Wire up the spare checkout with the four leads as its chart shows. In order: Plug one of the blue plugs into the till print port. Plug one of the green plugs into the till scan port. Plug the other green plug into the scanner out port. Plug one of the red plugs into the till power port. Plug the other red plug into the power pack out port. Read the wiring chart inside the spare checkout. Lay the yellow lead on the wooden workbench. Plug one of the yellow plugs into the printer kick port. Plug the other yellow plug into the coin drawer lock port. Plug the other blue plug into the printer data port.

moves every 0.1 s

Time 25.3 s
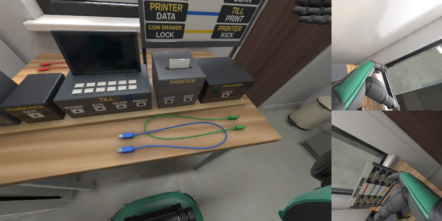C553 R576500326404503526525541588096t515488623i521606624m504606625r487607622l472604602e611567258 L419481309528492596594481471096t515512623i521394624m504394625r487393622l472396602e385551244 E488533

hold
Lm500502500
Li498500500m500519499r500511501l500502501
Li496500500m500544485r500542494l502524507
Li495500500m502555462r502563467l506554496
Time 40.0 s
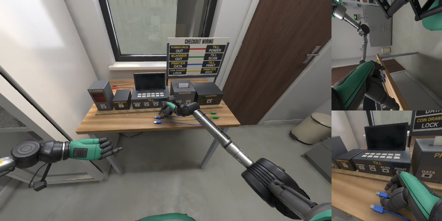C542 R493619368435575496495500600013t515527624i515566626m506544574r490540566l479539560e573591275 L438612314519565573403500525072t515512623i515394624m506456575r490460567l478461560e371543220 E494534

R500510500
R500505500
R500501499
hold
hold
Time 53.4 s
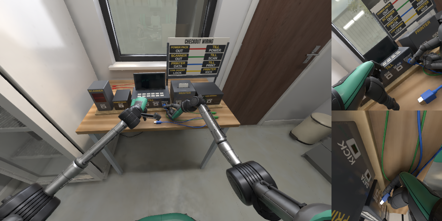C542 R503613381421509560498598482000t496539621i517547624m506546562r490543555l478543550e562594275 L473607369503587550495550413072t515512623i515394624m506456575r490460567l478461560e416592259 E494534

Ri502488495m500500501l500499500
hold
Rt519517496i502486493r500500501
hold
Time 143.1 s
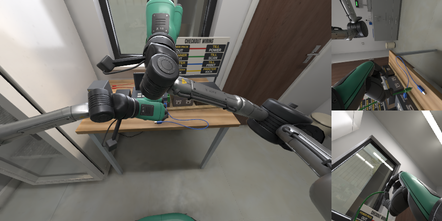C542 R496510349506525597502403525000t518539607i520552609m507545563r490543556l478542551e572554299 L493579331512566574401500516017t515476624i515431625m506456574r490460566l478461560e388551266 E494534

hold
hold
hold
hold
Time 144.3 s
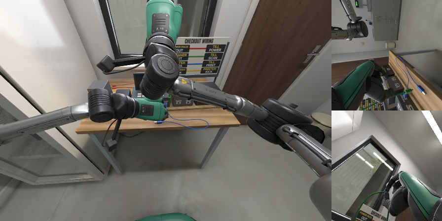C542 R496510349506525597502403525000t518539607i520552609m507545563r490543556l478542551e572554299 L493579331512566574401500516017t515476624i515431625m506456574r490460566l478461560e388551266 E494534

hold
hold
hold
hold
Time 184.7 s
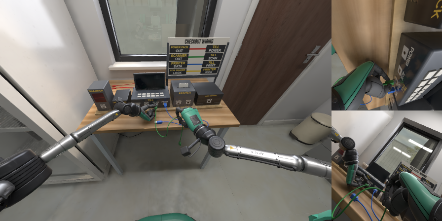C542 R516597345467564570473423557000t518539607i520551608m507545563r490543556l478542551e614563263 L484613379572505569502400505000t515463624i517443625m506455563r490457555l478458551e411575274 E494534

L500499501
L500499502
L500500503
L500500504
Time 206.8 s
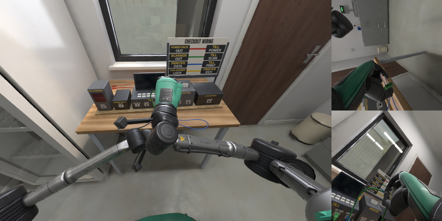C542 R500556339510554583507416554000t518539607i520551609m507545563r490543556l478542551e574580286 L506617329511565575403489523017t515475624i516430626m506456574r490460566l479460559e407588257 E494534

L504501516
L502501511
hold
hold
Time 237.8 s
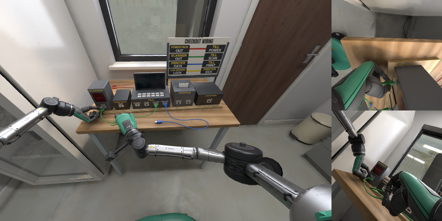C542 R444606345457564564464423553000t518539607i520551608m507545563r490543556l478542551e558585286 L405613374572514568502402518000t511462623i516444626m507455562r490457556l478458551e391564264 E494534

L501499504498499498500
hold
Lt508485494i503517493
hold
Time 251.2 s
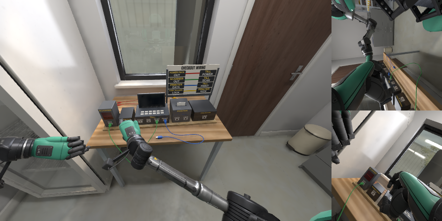C538 R451604343467574559463433564014t517526606i517568608m506543574r490540566l479539560e553606266 L413602320520565573404499526017t514475624i515430626m507457574r490460566l478461560e371534219 E494534

R500490499e485491472 L500490500499500500500e500486503
Re489498479
hold
L500500501
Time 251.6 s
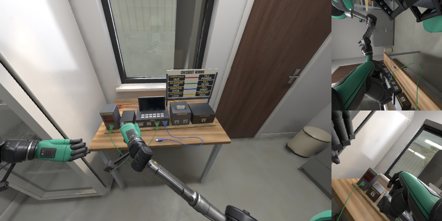C537 R452607344467574559463433564014t517526606i517568608m506543574r490540566l479539560e549607259 L413605321520566573404500526017t514475624i515430626m507457574r490460566l478461560e370535221 E494534

hold
hold
E502500
R500499500 E515499
E540497
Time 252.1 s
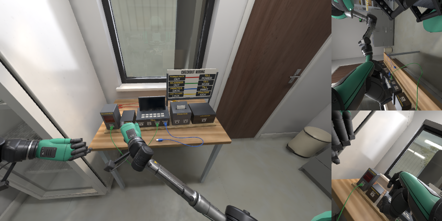C537 R453606344468574559463433564014t517526606i517568608m506543574r490540566l479539560e549607258 L414604322520566573404500527017t514475624i515430626m507457574r490460566l478461560e370535222 E495534

E573494
E606492
E635490
E654488
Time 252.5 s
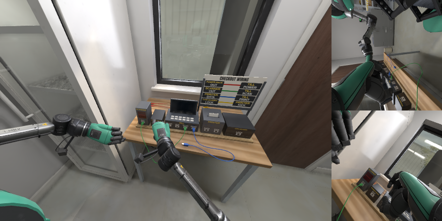C535 R496607353490574567488433573014t517526606i517568608m506543574r490540566l479539560e556608239 L451605345544566561419500559017t514475624i515430626m507457574r490460566l478461560e376535266 E515533

E663488
R500499500500500501500 E661488
E648489
E625491
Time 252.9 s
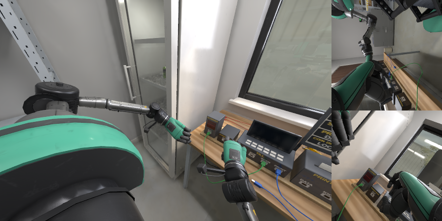C532 R572608329532574559536433565014t517526606i517568608m506543574r490540566l479539560e550609201 L532606349572566522472500596017t514475624i515430626m507457574r490460566l478461560e424537333 E553530

E593493
E557496
hold
hold
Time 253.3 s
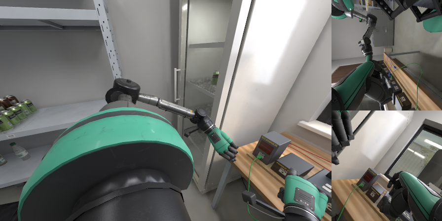C530 R600609300549574546554433550014t517526606i517568608m506543574r490540566l479539560e539610186 L569607333575566498503500600017t514475624i515430626m507457574r490460566l478461560e461537351 E571529

hold
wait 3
E499500
E488500
E468501
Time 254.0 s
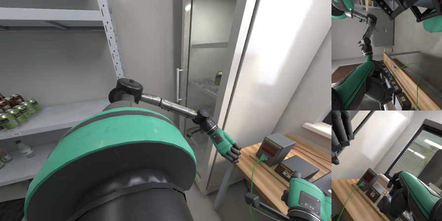C530 R600609300549574546554433550014t517526606i517568608m506543574r490540566l479539560e539610186 L569607332575566497504500600017t514475624i515430626m507457574r490460566l478461560e462537351 E571529

E441503
E411504
E383506
E359507
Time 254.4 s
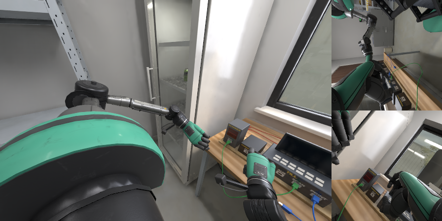C531 R575608326534574558537433564014t517526606i517568608m506543574r490540566l479539560e550610200 L536607348573566519475500597017t514475624i515430626m507457574r490460566l478461560e427537335 E554529

E340508
E326509
E319509
E317509
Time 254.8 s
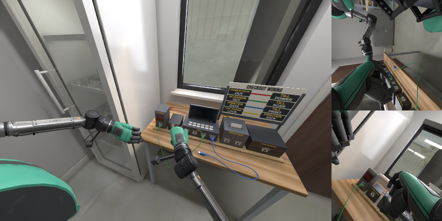C534 R496607353490574566489433573014t517526606i517568608m506543574r490540566l479539560e556608238 L452606345545566561420500560017t514475624i515430626m507457574r490460566l478461560e376536267 E516531

E323509
E334508
E352507
E374506
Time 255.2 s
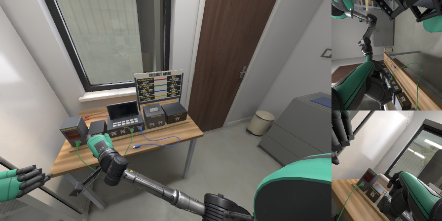C536 R417607322450574544445433549014t517526606i517568608m506543574r490540566l479539560e536608273 L388605288495566575400500494017t514475624i515430626m507457574r490460566l478461560e380535179 E475533

E401505
E432504
hold
hold
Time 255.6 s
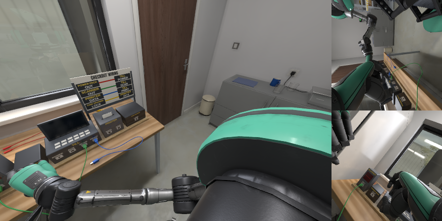C536 R390606289437574525431433527014t517526606i517568608m506543574r490540566l479539560e519608283 L374605247470566569408500460017t514475624i515430626m507457574r490460566l478461560e404535142 E455534

hold
hold
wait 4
R501501501
R503502504501500499500
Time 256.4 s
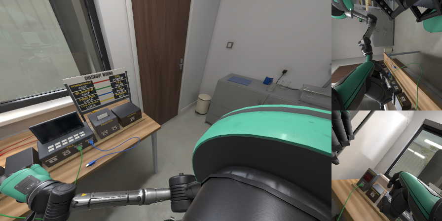C536 R388607286437574523431433526014t517526606i517568608m506543574r490540566l479539560e518608284 L374605244468566568409500458017t514475624i515430626m507457574r490460566l478461560e406535140 E454534

R505504509502500499500e504498513
R507506513502501498500e506496521
R509508518502501498500e508494527
R512510523503501497500e510492530
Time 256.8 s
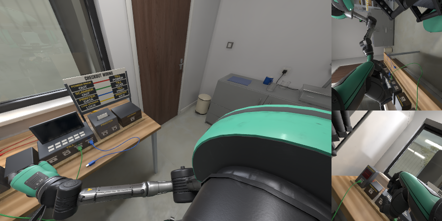C536 R391609291439575526429434525014t517526606i517568608m506543574r490540566l479539560e520606291 L374605244468566568409500458017t514475624i515430626m507457574r490460566l478461560e406535140 E454534

R515511530504502497500e513490535
R519511535504503496500e516486539
R523511542504504496500e519481543
R527511550504505495500e521476544
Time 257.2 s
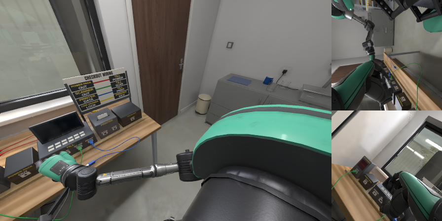C536 R399613305443576532427436524014t517526606i517568608m506543574r490540566l479539560e526601305 L374605244468566568409500458017t514475624i515430626m507457574r490460566l478461560e406535140 E454534

R531510557504507494500e524471544
R536507564504509494500e527466543
R542503571504512495500e530461541
R549499576504514495500e534457538
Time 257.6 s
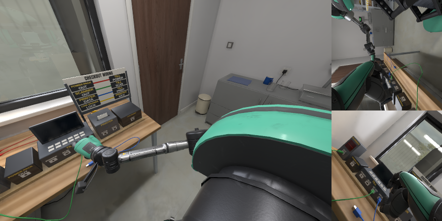C536 R413616330453577543426439529014t517526606i517568608m506543574r490540566l479539560e537588322 L374605244468566568409500458017t514475624i515430626m507457574r490460566l478461560e406535140 E454534

R555494580503516496500e537454532
R561488581503518497500e540452525
R568483581503520498500e542451518
R574478577502521499500e543451511
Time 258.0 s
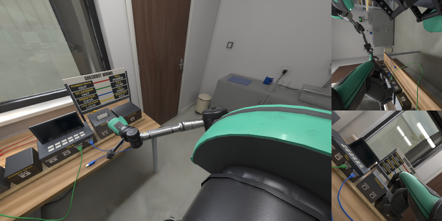C536 R438612362468577556432441543014t517526606i517568608m506543574r490540566l479539560e553569333 L374605244468566568409500458017t514475624i515430626m507457574r490460566l478461560e406535140 E454534

R579474574502522501500e544452504
R582470567502524503500e544457496
R585469560502524504500e543459490
R586468551501524505500e540464485
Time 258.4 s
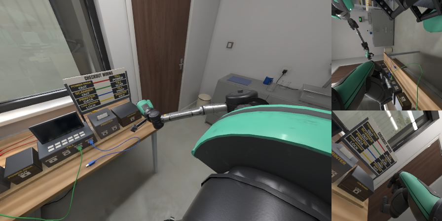C536 R472601390485574565451437560014t517526606i517568608m506543574r490540566l479539560e571551332 L374605244468566568409500458017t514475624i515430626m507457574r490460566l478461560e406535140 E454534

R585469542501524506500
R582471532501523507500
R577474525502521508500
R570477518502519508500e528483476 Le499500500
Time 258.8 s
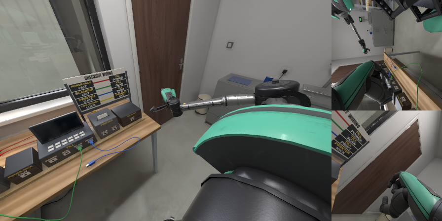C536 R505589404498572569478432570014t517526606i517568608m506543574r490540566l479539560e586540323 L374604244468566568409500458017t514475624i515430626m507457574r490460566l478461560e405535140 E454534

R563482512502517508500e524488477
R555485507501515507500e520493478
R545488504501512506500e516494481
R535492502501510505500
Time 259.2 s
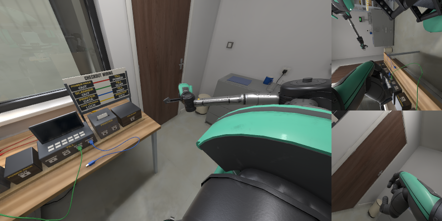C536 R528582407505571570500430571014t517526606i517568608m506543574r490540566l479539560e594536314 L374604244468566568409500458017t514475624i515430626m507457574r490460566l478461560e405535140 E454534

R525494501501507503500
R514497500500504502500
R505498500 L500500500
R500499500500501500500
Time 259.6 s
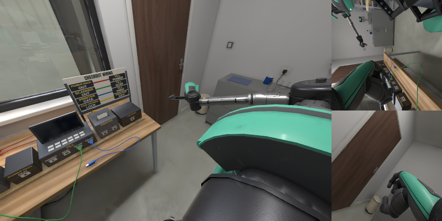C536 R536581407507571570508429570014t517526606i517568608m506543574r490540566l479539560e597534311 L374604244468566568409500458017t514475624i515430626m507457574r490460566l478461560e406535140 E454534

hold
hold
hold
B500500502
B501502509
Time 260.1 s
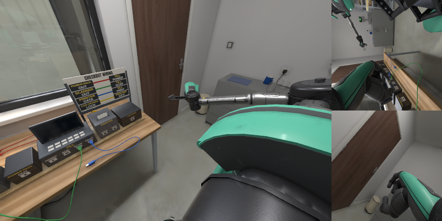C536 R535581407508571570508429570014t517526606i517568608m506543574r490540566l479539560e597535311 L374604244468566568409500458017t514475624i515430626m507457574r490460566l478461560e406534140 E454534

R500500500 B503504519
B505507529
B506509539
B506511549
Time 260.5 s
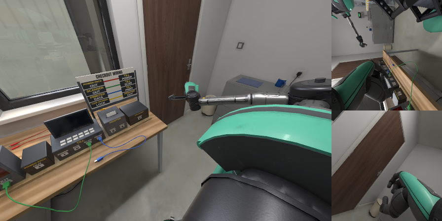C536 R535581407508571570508429570014t517526606i517568608m506543574r490540566l479539560e596535311 L374604244468566568409499458017t514475624i515430626m507457574r490460566l478461560e405534140 E454534

B507513558
B509515565
B510517572
B510518578
